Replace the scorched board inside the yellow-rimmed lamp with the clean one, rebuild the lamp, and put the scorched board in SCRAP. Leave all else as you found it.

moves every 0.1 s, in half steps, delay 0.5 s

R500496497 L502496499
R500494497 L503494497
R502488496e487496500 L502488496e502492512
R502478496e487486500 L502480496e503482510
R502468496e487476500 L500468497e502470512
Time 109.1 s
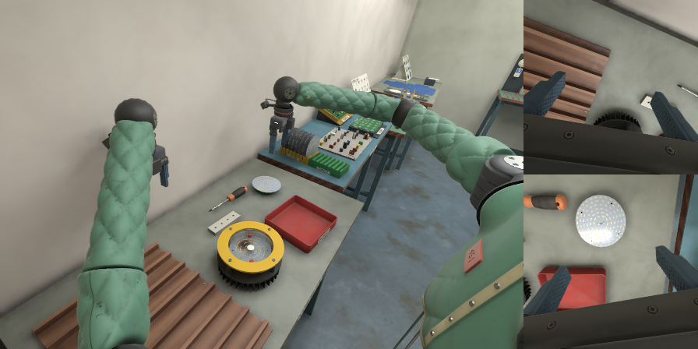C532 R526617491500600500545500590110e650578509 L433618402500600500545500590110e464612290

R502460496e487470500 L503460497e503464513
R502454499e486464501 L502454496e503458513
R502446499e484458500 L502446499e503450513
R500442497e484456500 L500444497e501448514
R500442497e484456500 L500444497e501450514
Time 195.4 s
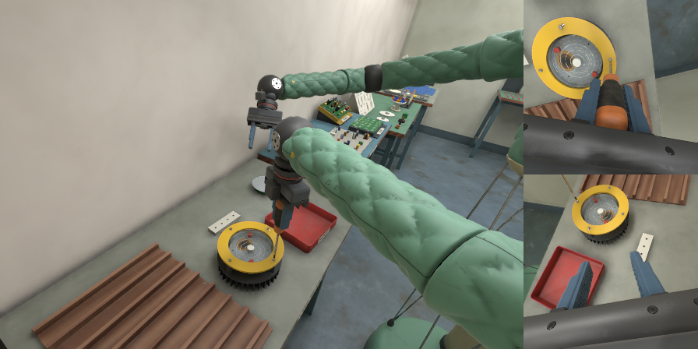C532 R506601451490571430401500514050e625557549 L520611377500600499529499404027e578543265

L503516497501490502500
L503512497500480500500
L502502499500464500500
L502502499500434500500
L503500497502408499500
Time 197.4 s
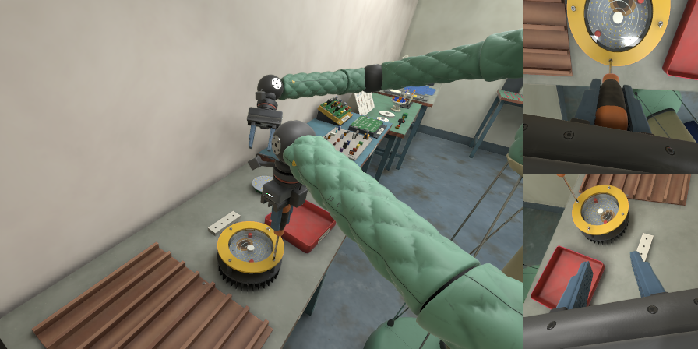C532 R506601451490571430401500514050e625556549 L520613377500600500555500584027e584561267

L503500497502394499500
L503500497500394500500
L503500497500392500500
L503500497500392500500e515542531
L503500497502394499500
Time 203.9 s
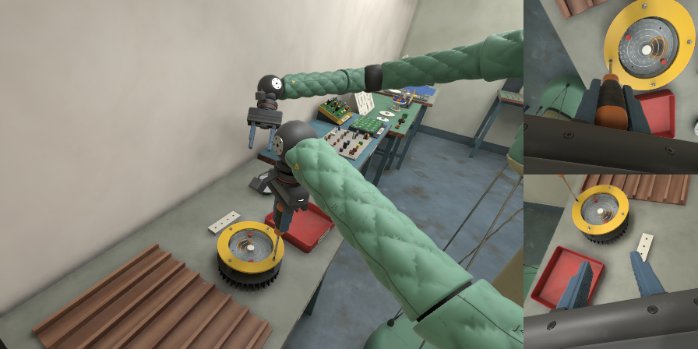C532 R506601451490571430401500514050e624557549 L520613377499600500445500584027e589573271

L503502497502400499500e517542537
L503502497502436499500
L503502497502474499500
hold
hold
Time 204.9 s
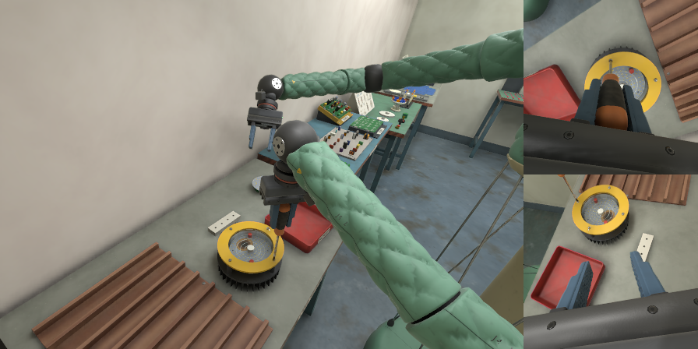C532 R506601451490571430401500514050e624556549 L520612377499600500403500474027e595587279

L503496497502610499500
L503496497502608499500
L502494499502610499500e476454489
L500496497500610500500
L502496496500608500500
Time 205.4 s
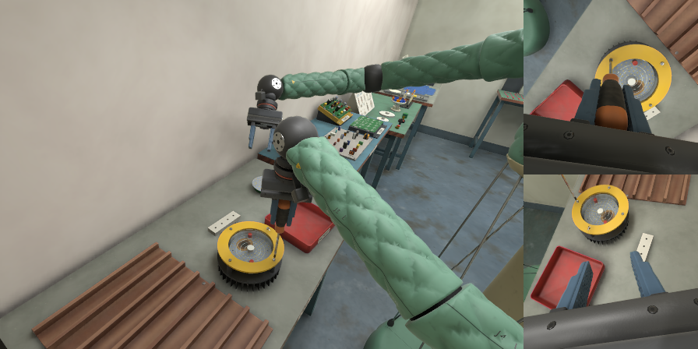C532 R506601451490571430401500514050e624556549 L520611377500600499402500518027e592583277

L503496497500610500500
L503496497502608499500e480462498
L503496497502608499500
L500496497500610500500
L503498497500610500500
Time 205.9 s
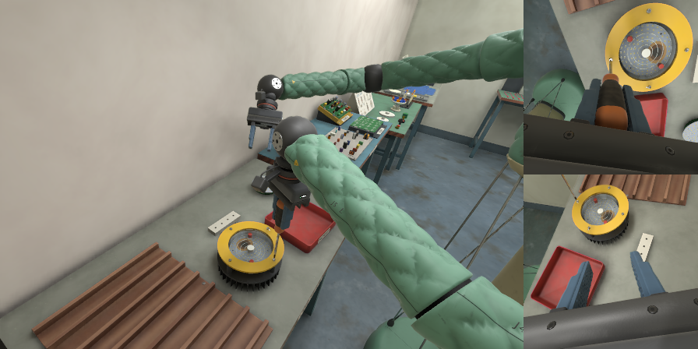C532 R506601451490571430401500514050e625556549 L520611377500600500470500596027e587569270

L502496499500608500500e481468505
L502496499500610500500
L500494497500608500500
L502496496502610499500
L503496497502610499500e485472507
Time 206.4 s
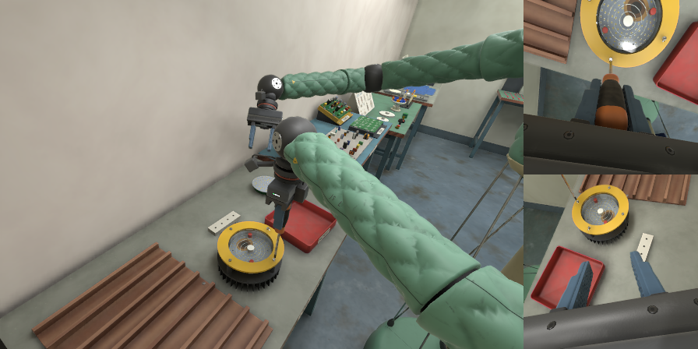C532 R506601451490571430401500514050e625556549 L520611377500600500563500578027e583560267

L502498499501608502500
L502496499501608502500
L502496499500610500500
L502494499500608500500e486474509
L502496499500608500500
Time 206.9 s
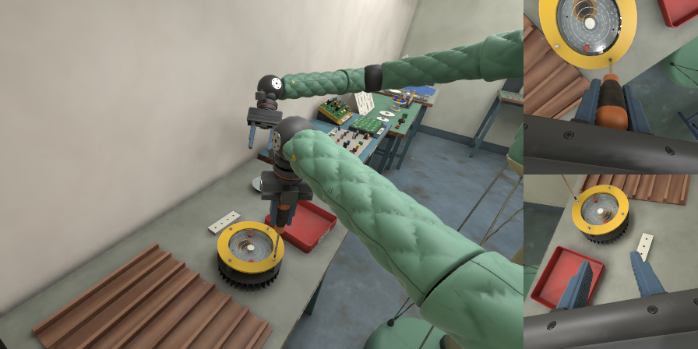C532 R506601451490571430401500514050e625556549 L520611377501600500599499489027e580552265

L502496499500602500500
L503498497500564500500
L503496497501526502500
L503496497
L502496499500500500500
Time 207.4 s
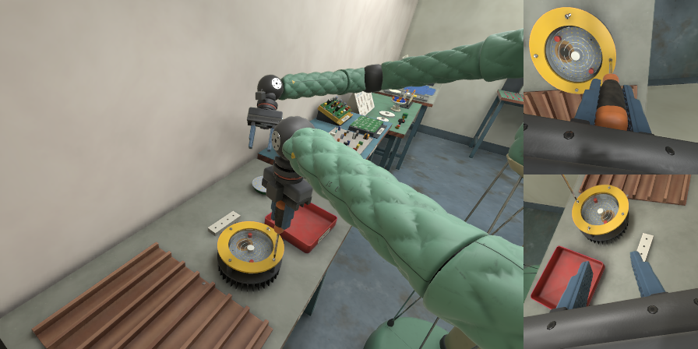C532 R506601451490571430401500514050e625556549 L520610377500600500546500411027e578544265

L502498499
L502506499500496500500
L503514497500490500500
L503512497500480500500
L503502497500464500500
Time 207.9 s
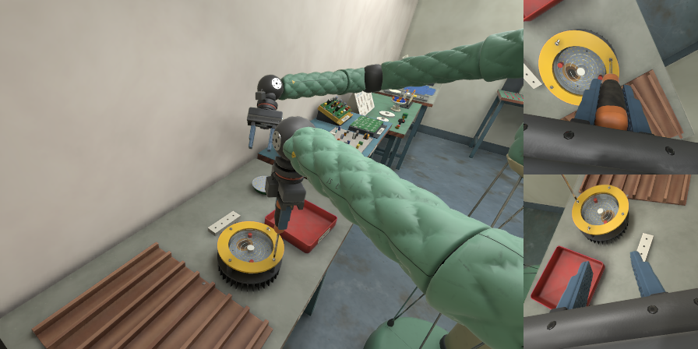C532 R506601451490571430401500514050e625556549 L520610377500600500519500402027e578543264

L503502497500436500500e499516514
L503502497500410500500
L503502497500396500500
L503502497500394500500
L503502497500394500500e506532513
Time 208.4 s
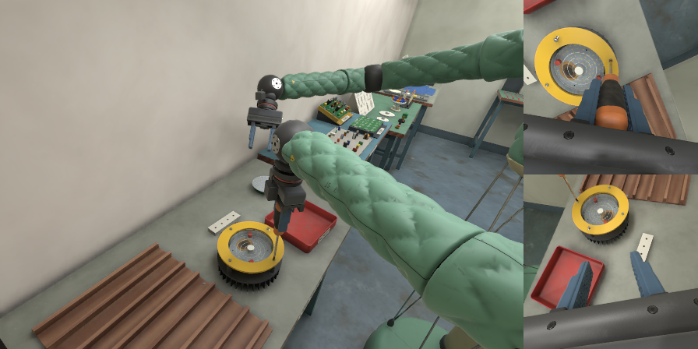C532 R506601451490571430401500514050e625556549 L520612377500600500533500406027e578545265

L503502497500394500500
L503502497501394502500
L505502496501394502500e506532513
L503502497503392500500
L503502497502394499500
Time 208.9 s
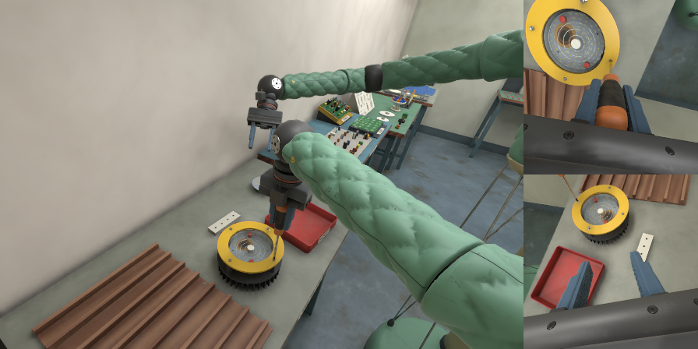C532 R506601451490571430401500514050e624556549 L520612377500600499594500465027e580551266

L503502497502392499500
L503502497500396500500
L504502499500396500500e508534519
L503502497500396500500
L503502497503392500500
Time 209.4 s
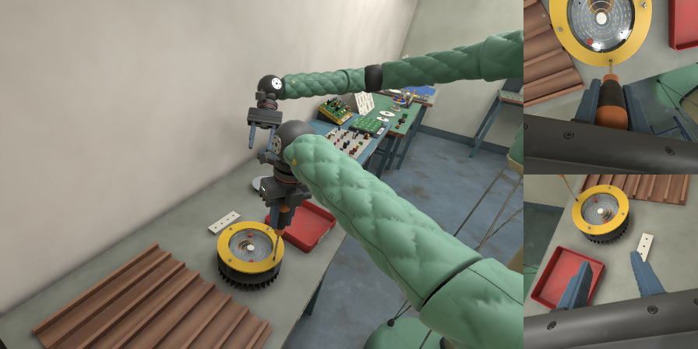C532 R506601451490571430401500514050e624557549 L520612377500600500587500549027e582556266

L503502497503392500500
L503502497501392502500e510538522
L503502497500392500500
L503502497502392499500
L503502497502396499500
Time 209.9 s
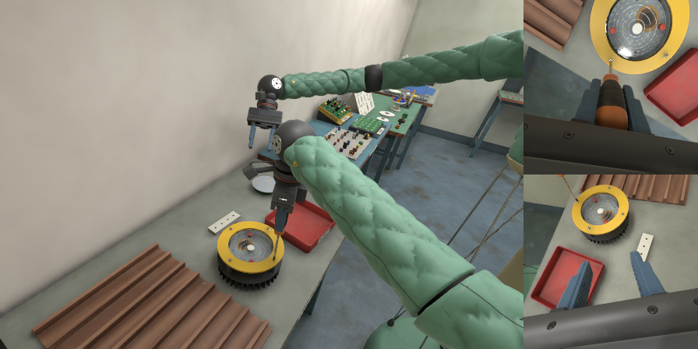C532 R506601451490571430401500514050e624556549 L520612377500600500503500600027e586567269

L503502497500394500500e514542530
L503502497500400500500
L503502497500436500500
hold
hold
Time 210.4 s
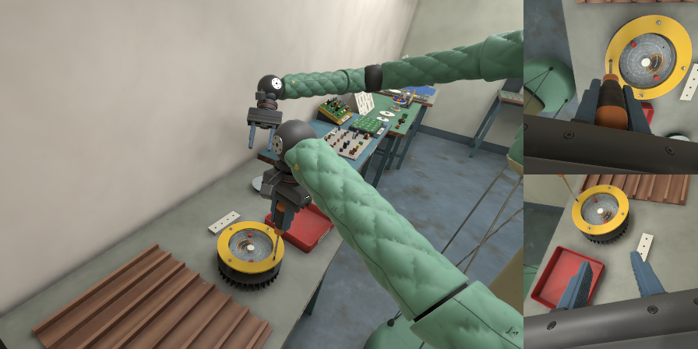C532 R506601451490571430401500514050e624557549 L520612377500600500420500560027e590577273

L503502497502500499500
hold
L503498497
L503494497
L503490497
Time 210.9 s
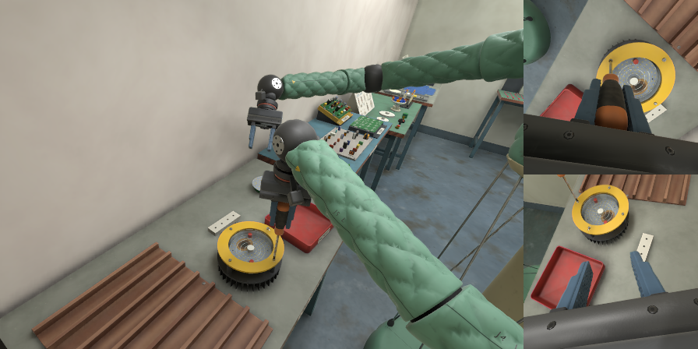C532 R506601451490571430401500514050e624557549 L520612377500600499401500517027e592583276

L503484497
L503478497
L497474497500502500500
L465482495500516500500
L431494494500532500500e462462526
L413502494500538500500e457454532
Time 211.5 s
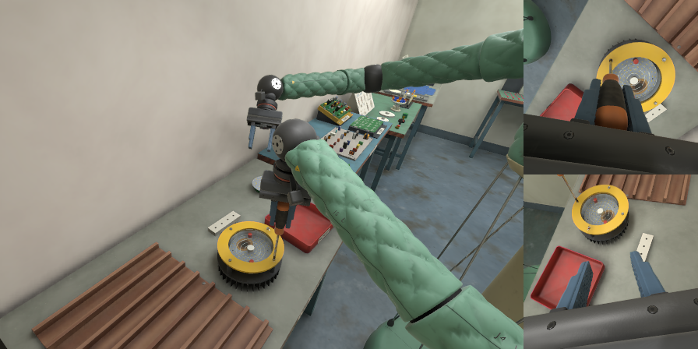C532 R506601451490571430401500514050e624557549 L520611377500600500401500517027e592583276

L407500493501540502500e458456537
L411500492501540502500e460460540
L420498490501544502500e462462541
L451498493501568502500e469462528
L485498497501592502500e478466510
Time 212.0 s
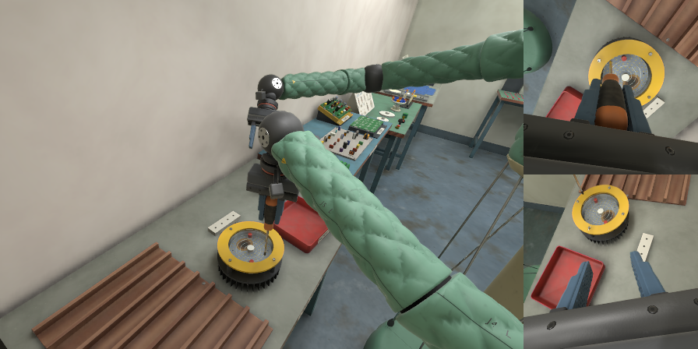C532 R506601451490571430401500514050e624557549 L508609376501600500406501534027e586576279

L500498497501604502500e483468504
L503496497500606500500
L502496499500608500500
L503500497500606500500
L502500496500608500500e484472505
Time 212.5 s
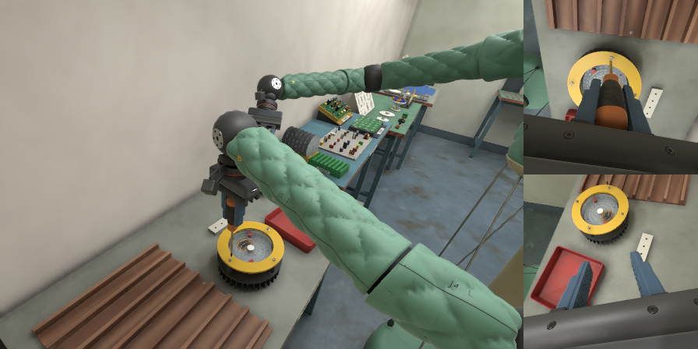C532 R506601451490571430401500514050e625556549 L491610375500600500438500579027e579566283

L500498497500606500500
L502498499502606499500
L504496499502606499500
L503498497500606500500e486474511
L502498499501606502500
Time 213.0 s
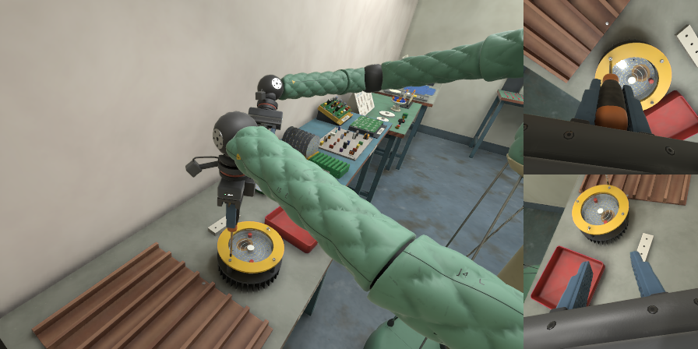C532 R506601451490571430401500514050e625556549 L491610375500600500530500595027e577558280

L502496499500606500500
L503498497500606500500
L500496497500608500500e489482514
L502500496500606500500
L503498497500608500500e489480514
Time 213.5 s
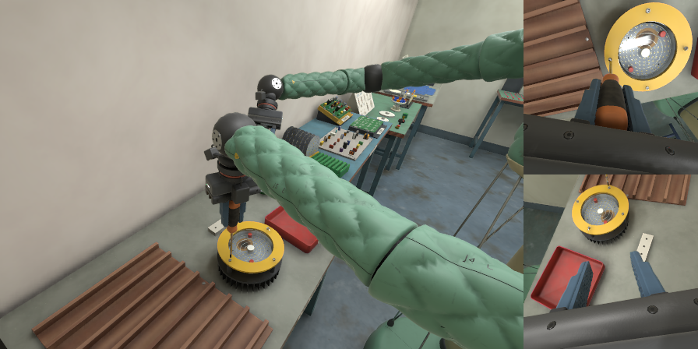C532 R506601451490571430401500514050e625556549 L491611375500600500596500530027e574552278

L503498497500598500500
L503496497500564500500
L503498497500526500500
hold
hold
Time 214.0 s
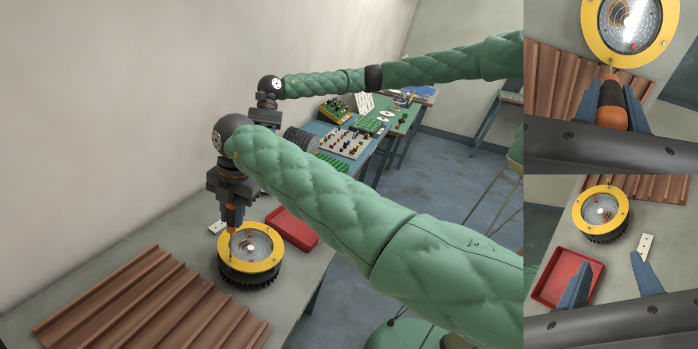C532 R506601451490571430401500514050e625556549 L491611375500600499579499439027e573546277

L502502499
L500506500
L502508499500496500500
L502508499501490502500
L503504497501478502500
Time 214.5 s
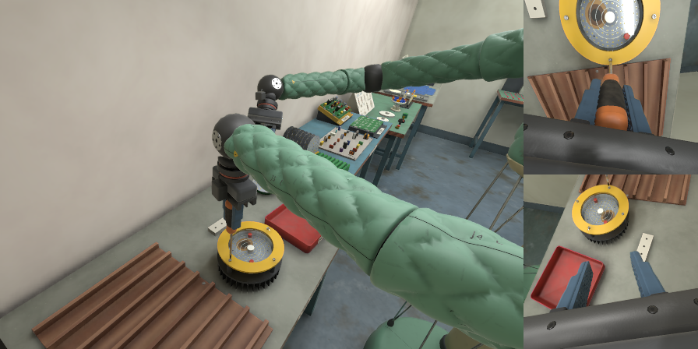C532 R506601451490571430401500514050e625556549 L491611375500600499558499419027e572545277

L503502497501462502500
L503502497501432502500e496518521
L502502499501404502500
L503502497501388502500
L503502497503384500500e502528519
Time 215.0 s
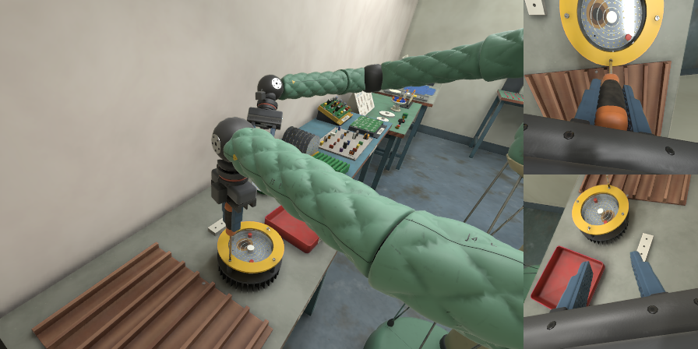C532 R507601451490571430401500514050e625556549 L491613375500600499564499423027e573546278

L503502497503382500500
L503502497501386502500
L503502497501382502500
L503502497501384502500e503530523
L503502497500384500500
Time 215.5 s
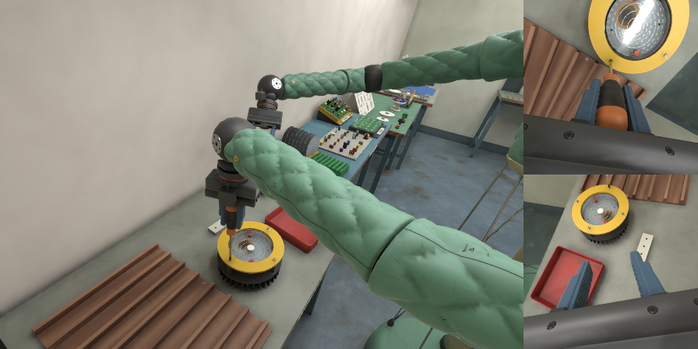C532 R506601451490571430401500514050e625557549 L491613375500600499600500496027e574551278

L503502497500384500500
L503502497501384502500e506534526
L503502497501384502500
L503502497501382502500
L503502497500384500500e507532528
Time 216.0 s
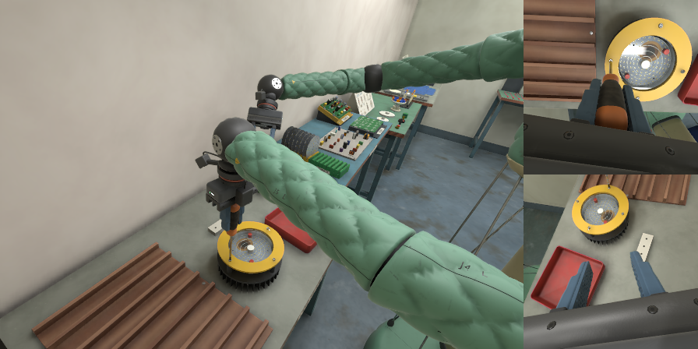C532 R506601451490571430401500514050e625557549 L491613375500600500554500584027e576558280

L503502497500382500500
L503502497500384500500
L503502497501382502500
L503502497501386502500e509534534
L503502497501384502500
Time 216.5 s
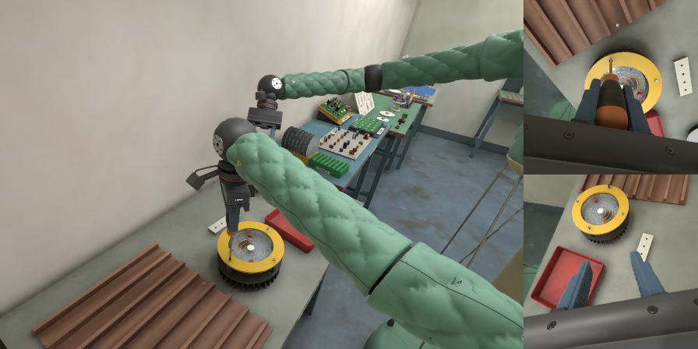C532 R507601451490571430401500514050e625556549 L491613375500600500455500589027e579566283

L502502499500382500500
L502502499500384500500e510536544
L503500497503392500500
L503492497501434502500
L503484497500484500500
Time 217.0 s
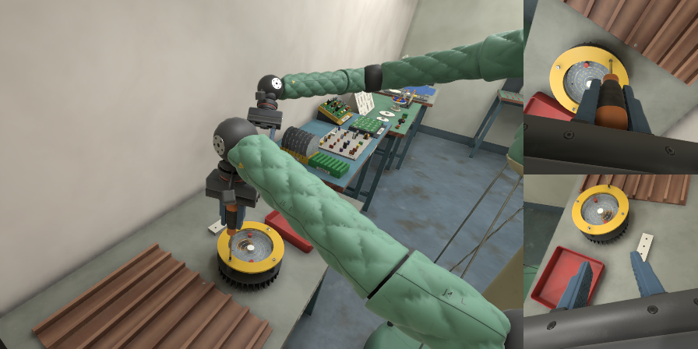C532 R506601451490571430401500514050e625556549 L491613375500600500400500506027e583575288

L503482497502544499500
L503490497502586499500e477462490
L503496497500606500500e475456485
L502494499500610500500
L502496499502610499500
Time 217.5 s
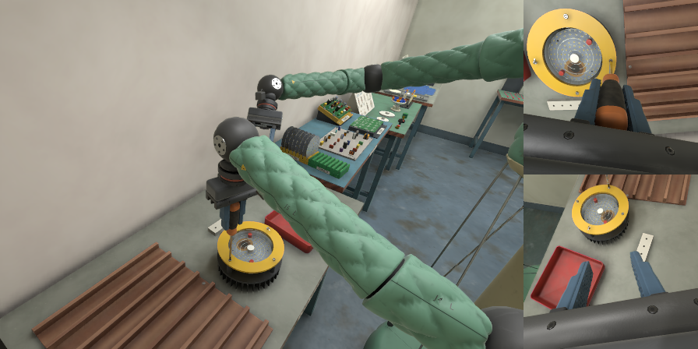C532 R506601451490571430401500514050e624556549 L491612375500600499419499441027e585582293

L503496497502608499500e481462495
L503496497500608500500
L502494496501612502500
L503496497502610499500
L503496497500610500500e481466502
